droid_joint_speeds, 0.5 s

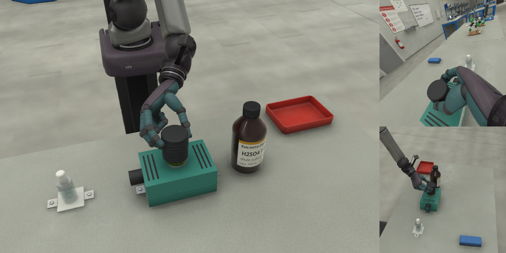R joints -21 28 -6 125 64 -44 40, 570 18 137, 79 17 -59, 21 -98 0, 50, tips 14 10 125, 25 75 125, 10 76 125, -10 42 56, -22 41 52. Torso joints 634. Camera 1085 -68 587, -76 19 -63, 26 96 -3

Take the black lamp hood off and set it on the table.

[-0.14, -0.17, 0.04, 0.18, 0.52, -0.26, -0.13, 0.63, 0.002, 0.001, -0.001, 0.000, 0.000, 0.000, 0.000, 0.000, 0.000, 0.000, 0.000, 0.000, -0.001, 0.002, 0.000, 0.000]
